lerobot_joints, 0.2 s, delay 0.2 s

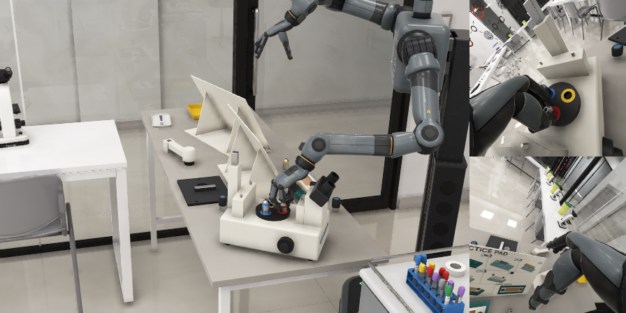R joints 97 38 -66 87 -113 87 -111, 562 67 493, 0 0 -100, 100 0 0, 96, tips 17 -13 122, 29 106 123, 6 107 125, -18 107 121. L joints -15 38 9 99 20 -57 34, 452 554 139, 0 -1 -100, -83 -55 1, 16, tips 18 -31 123, 25 -63 124, 6 -64 124, -13 -40 61. Torso joints 845. Base. Camera 278 2343 1059, 17 -90 -39, -98 -19 2
{"right_j1.pos": 96.7, "right_j2.pos": 38.3, "right_j3.pos": -66.4, "right_j4.pos": 87.3, "right_j5.pos": -112.8, "right_j6.pos": 86.8, "right_j7.pos": -111.3, "right_grip.pos": 100, "right_thumb_x.pos": 16.8, "right_thumb_y.pos": -12.8, "right_thumb_z.pos": 121.9, "right_index_x.pos": 29.1, "right_index_y.pos": 106.0, "right_index_z.pos": 123.5, "right_middle_x.pos": 5.6, "right_middle_y.pos": 107.0, "right_middle_z.pos": 124.6, "right_ring_x.pos": -18.0, "right_ring_y.pos": 106.8, "right_ring_z.pos": 121.1, "left_j1.pos": -14.7, "left_j2.pos": 38.0, "left_j3.pos": 8.7, "left_j4.pos": 99.2, "left_j5.pos": 20.1, "left_j6.pos": -56.9, "left_j7.pos": 34.5, "left_grip.pos": 17, "left_thumb_x.pos": 17.8, "left_thumb_y.pos": -30.8, "left_thumb_z.pos": 123.0, "left_index_x.pos": 25.0, "left_index_y.pos": -62.9, "left_index_z.pos": 124.1, "left_middle_x.pos": 5.6, "left_middle_y.pos": -63.7, "left_middle_z.pos": 124.1, "left_ring_x.pos": -13.2, "left_ring_y.pos": -40.1, "left_ring_z.pos": 60.8, "t1.pos": 845.3, "forward.pos": 0.0, "left.pos": 0.0, "turn_left.pos": 0.0}

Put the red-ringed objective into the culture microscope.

{"right_j1.pos": 96.8, "right_j2.pos": 38.1, "right_j3.pos": -66.4, "right_j4.pos": 87.0, "right_j5.pos": -112.8, "right_j6.pos": 86.8, "right_j7.pos": -111.5, "right_grip.pos": 100, "right_thumb_x.pos": 16.8, "right_thumb_y.pos": -12.7, "right_thumb_z.pos": 121.9, "right_index_x.pos": 29.1, "right_index_y.pos": 105.9, "right_index_z.pos": 123.5, "right_middle_x.pos": 5.6, "right_middle_y.pos": 107.0, "right_middle_z.pos": 124.6, "right_ring_x.pos": -18.0, "right_ring_y.pos": 106.8, "right_ring_z.pos": 121.1, "left_j1.pos": -15.3, "left_j2.pos": 56.8, "left_j3.pos": 7.4, "left_j4.pos": 90.6, "left_j5.pos": 75.1, "left_j6.pos": -48.4, "left_j7.pos": -26.7, "left_grip.pos": 1, "left_thumb_x.pos": 17.4, "left_thumb_y.pos": -42.1, "left_thumb_z.pos": 120.1, "left_index_x.pos": 25.0, "left_index_y.pos": -58.6, "left_index_z.pos": 122.4, "left_middle_x.pos": 5.6, "left_middle_y.pos": -56.9, "left_middle_z.pos": 122.0, "left_ring_x.pos": -13.2, "left_ring_y.pos": -41.2, "left_ring_z.pos": 57.9, "t1.pos": 844.5, "forward.pos": 0.0, "left.pos": 0.0, "turn_left.pos": 0.0}
